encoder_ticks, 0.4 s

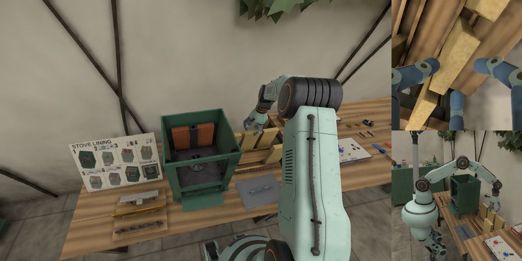R joints 22 49 72 3 52 -24, 557 -239 215, 0 0 -100, 100 0 0, 46, tips 0 -31 147, 27 16 147, -27 16 146. Torso joints 287. Base. Head -10 49. Camera 48 196 875, 64 -12 -76, -18 -98 0
2304,2610,2871,2085,2636,1772,46,0,-31,147,27,16,147,-27,16,146,287,0,0,2048,1929,2607

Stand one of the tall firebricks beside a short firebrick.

2302,2638,2869,2086,2612,1766,20,0,-22,147,13,7,147,-13,8,147,287,0,0,2048,1928,2606
